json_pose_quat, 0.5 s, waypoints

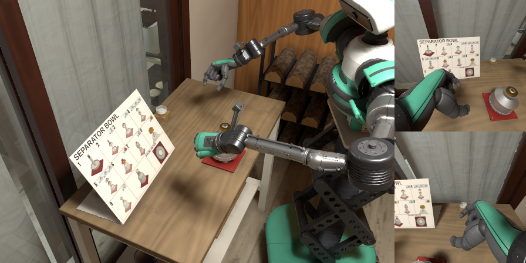R 518 -202 1035, 37 52 -77, 82 -58 0, 34, tips 16 13 124, 16 80 126, 6 43 74, -10 40 66, -21 39 59. L 514 186 1047, -11 -57 -81, -98 17 1, 34, tips 15 -13 125, 15 -80 125, 6 -44 74, -10 -40 66, -21 -39 60. Base. Camera 493 1097 1846, 5 -78 -63, -100 -6 -2
{"right": {"position": [0.518, -0.202, 1.035], "rotation": [0.157, -0.835, -0.433, -0.300], "gripper": 0.034, "thumb": [0.016, 0.013, 0.124], "index": [0.016, 0.080, 0.126], "middle": [0.006, 0.043, 0.074], "ring": [-0.010, 0.040, 0.066], "little": [-0.021, 0.039, 0.059]}, "left": {"position": [0.514, 0.186, 1.047], "rotation": [0.236, 0.613, -0.729, 0.194], "gripper": 0.034, "thumb": [0.015, -0.013, 0.125], "index": [0.015, -0.080, 0.125], "middle": [0.006, -0.044, 0.074], "ring": [-0.010, -0.040, 0.066], "little": [-0.021, -0.039, 0.060]}, "base": [0.000, 0.000, 0.000]}

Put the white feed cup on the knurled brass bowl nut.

{"right": {"position": [0.518, -0.202, 1.034], "thumb": [0.015, 0.013, 0.124], "index": [0.015, 0.080, 0.126]}, "left": {"position": [0.521, 0.207, 1.036], "rotation": [0.240, 0.672, -0.658, 0.242], "thumb": [0.015, -0.013, 0.124], "index": [0.015, -0.081, 0.125], "little": [-0.021, -0.039, 0.059]}}
